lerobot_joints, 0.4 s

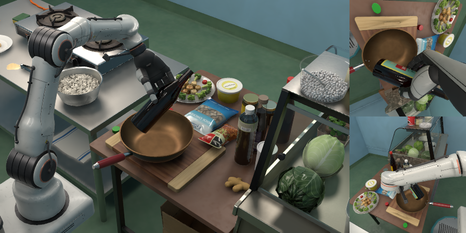R joints -14 22 92 -65 90 -40, 576 -50 241, -41 -80 -44, 67 7 -74, 67, tips 22 23 176, 29 111 178, 6 111 178, -18 111 172, -39 108 155. Torso joints 431. Camera -419 -940 1236, 60 50 -62, 64 -77 1
{"j1.pos": -13.8, "j2.pos": 21.8, "j3.pos": 91.5, "j4.pos": -64.8, "j5.pos": 89.7, "j6.pos": -40.0, "grip.pos": 49, "thumb_x.pos": 22.3, "thumb_y.pos": 23.4, "thumb_z.pos": 176.3, "index_x.pos": 29.5, "index_y.pos": 111.2, "index_z.pos": 178.1, "middle_x.pos": 5.7, "middle_y.pos": 111.4, "middle_z.pos": 177.8, "ring_x.pos": -17.9, "ring_y.pos": 111.2, "ring_z.pos": 172.4, "little_x.pos": -39.4, "little_y.pos": 107.8, "little_z.pos": 155.2, "t1.pos": 431.1}

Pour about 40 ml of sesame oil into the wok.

{"j1.pos": -16.8, "j2.pos": 19.1, "j3.pos": 97.4, "j4.pos": -57.1, "j5.pos": 99.5, "j6.pos": -48.2, "grip.pos": 38, "thumb_x.pos": 18.7, "thumb_y.pos": 59.4, "thumb_z.pos": 167.4, "index_x.pos": 29.0, "index_y.pos": 89.1, "index_z.pos": 174.1, "middle_x.pos": 5.7, "middle_y.pos": 99.9, "middle_z.pos": 175.6, "ring_x.pos": -17.9, "ring_y.pos": 105.4, "ring_z.pos": 171.7, "little_x.pos": -39.3, "little_y.pos": 108.1, "little_z.pos": 155.2, "t1.pos": 431.3}
